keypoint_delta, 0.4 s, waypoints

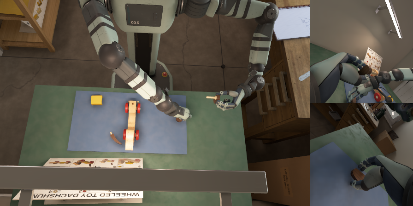R 190 1045 294, 0 100 0, 99 0 -14, 40, tips 13 13 104, 20 66 105, 5 65 105, -8 34 55. L 318 846 311, -100 -1 6, 6 2 100, 21, tips 13 -21 104, 20 -54 105, 5 -56 105, -8 -36 46. Base. Camera 1065, 6 95 32, 100 -6 0

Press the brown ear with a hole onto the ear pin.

R500500500512500498488500501t500507500i500493500m500493500r500500499 L500500500499500485500500514t501485497i499507498m499507498r500500500 B500500500
